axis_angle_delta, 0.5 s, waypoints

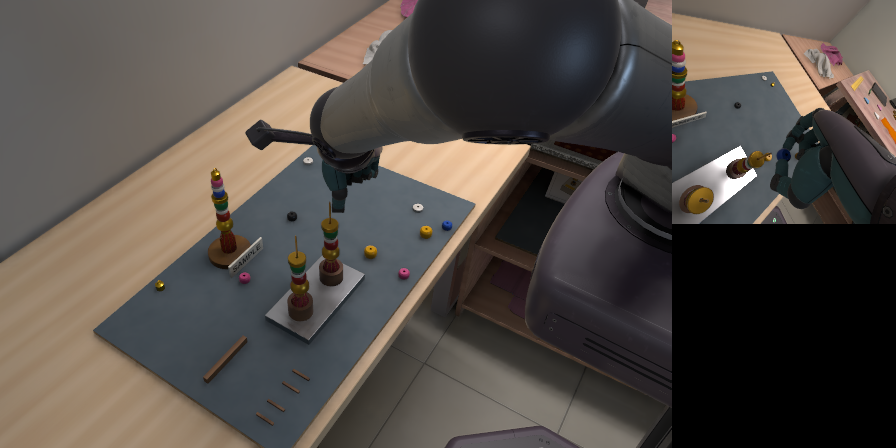R 454 48 950, -1 -1 -100, 55 -83 0, 5, tips 18 32 106, 18 61 108, 6 45 63, -10 43 55, -22 42 51. Base. Camera 60 566 1512, 45 -58 -68, -79 -61 -1

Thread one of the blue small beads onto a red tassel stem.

position: 1.1 0.8 -0.6; rotation: 0.99 0.05 0.10 0.4; gripper: 0.0; thumb: 0.1 0.5 -0.2; index: 0.1 -0.6 -0.3; middle: 0.0 0.0 0.0; ring: 0.0 0.0 0.0; little: 0.0 0.0 0.0
base: 0.0 0.0 0.0
